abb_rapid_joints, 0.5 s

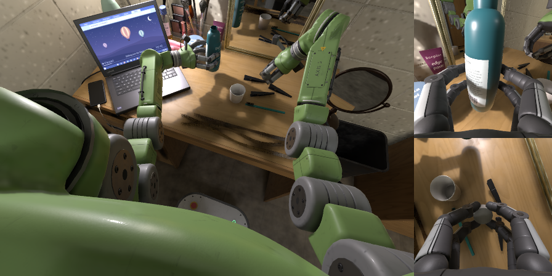R joints -8 42 19 58 154 133 165, 672 -19 102, 12 40 -91, 95 -30 0, 8, tips 20 -11 145, 18 13 145, -18 13 145, -18 -12 145. L joints 24 5 53 35 102 -83 32, 701 223 114, 70 -70 -17, -71 -71 0, 51, tips 19 34 146, 18 -33 146, -18 -35 146, -18 35 146. Torso joints 572. Camera 93 23 637, 40 15 -91, 35 -94 0
T_ROB_R: MoveAbsJ [-7.8,41.6,18.7,57.7,154.1,133.5,164.8], vmax, fine, tool0;
T_ROB_R: g_MoveTo 8.0;
T_ROB_R: Set_thumb [19.5,-11.1,145.0];
T_ROB_R: Set_index [18.4,12.8,145.1];
T_ROB_R: Set_middle [-18.4,12.5,144.7];
T_ROB_R: Set_ring [-18.4,-12.2,144.9];
T_ROB_L: MoveAbsJ [24.3,5.5,53.3,35.2,102.1,-83.5,31.7], vmax, fine, tool0;
T_ROB_L: g_MoveTo 50.7;
T_ROB_L: Set_thumb [18.5,33.7,145.8];
T_ROB_L: Set_index [18.4,-33.0,146.0];
T_ROB_L: Set_middle [-18.4,-35.2,146.0];
T_ROB_L: Set_ring [-18.4,34.7,146.0];
Set_torso [572.2];

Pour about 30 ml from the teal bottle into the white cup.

T_ROB_R: MoveAbsJ [-7.8,41.6,18.8,57.8,154.1,133.5,164.7], vmax, fine, tool0;
T_ROB_R: g_MoveTo 0.4;
T_ROB_R: Set_thumb [17.1,6.3,135.8];
T_ROB_R: Set_index [22.4,-15.2,129.1];
T_ROB_R: Set_middle [-14.4,-13.5,130.7];
T_ROB_R: Set_ring [-14.4,14.8,130.8];
T_ROB_L: MoveAbsJ [20.8,-0.4,58.4,44.0,101.6,-85.5,25.4], vmax, fine, tool0;
T_ROB_L: g_MoveTo 36.3;
T_ROB_L: Set_thumb [18.4,11.0,139.2];
T_ROB_L: Set_index [18.4,-1.4,135.6];
T_ROB_L: Set_middle [-18.4,-2.7,136.1];
T_ROB_L: Set_ring [-18.4,1.9,135.4];
